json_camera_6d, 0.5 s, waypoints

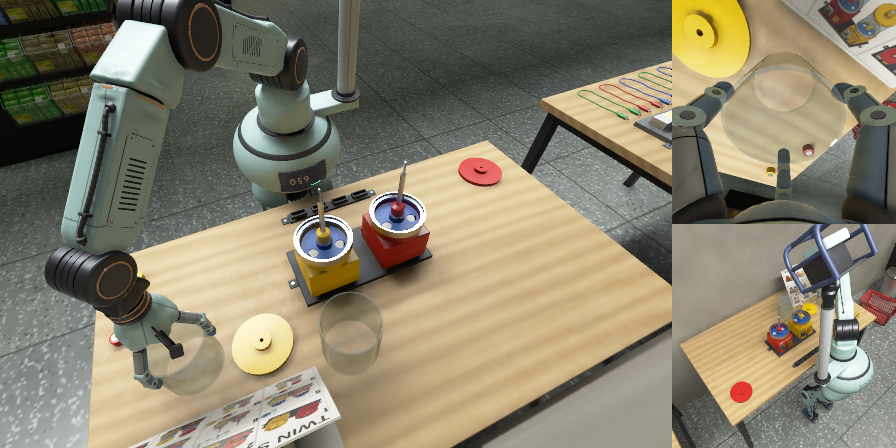R -307 227 613, 3 65 76, -92 31 -23, 118, tips 0 -69 148, 57 33 147, -57 32 147. Base. Camera 718, -3 -65 -76
{"arm": {"position": [-0.307, 0.227, 0.613], "rotation": [0.387, 0.689, -0.613, -0.921, 0.313, -0.231], "gripper": 0.118, "thumb": [0.000, -0.069, 0.148], "index": [0.057, 0.033, 0.147], "middle": [-0.057, 0.032, 0.147]}, "base": [0.000, 0.000, 0.000]}

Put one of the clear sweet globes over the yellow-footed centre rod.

{"arm": {"position": [-0.293, 0.179, 0.579], "rotation": [0.388, 0.690, -0.612, -0.921, 0.312, -0.232], "gripper": 0.103, "thumb": [0.000, -0.058, 0.149], "index": [0.040, 0.023, 0.148], "middle": [-0.039, 0.023, 0.148]}, "base": [0.000, 0.000, 0.000]}
